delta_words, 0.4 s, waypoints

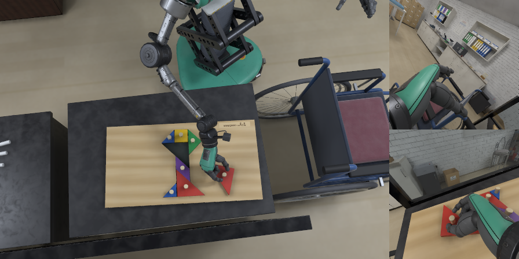R 110 1298 191, 58 72 -37, -54 0 -84, 19, tips 15 23 125, 15 71 125, 6 43 74, -10 40 66, -21 39 59. L 591 1064 766, -24 20 -95, -96 9 26, 96, tips 15 12 123, 21 -106 124, 4 -106 125, -13 -107 122, -28 -104 102. Camera 1354, 0 96 28, 100 0 0

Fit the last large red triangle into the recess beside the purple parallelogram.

R down 8 away 1 tipaway 0 close 10t500507500i500492500m500500500r500500500l500500500 L right 0
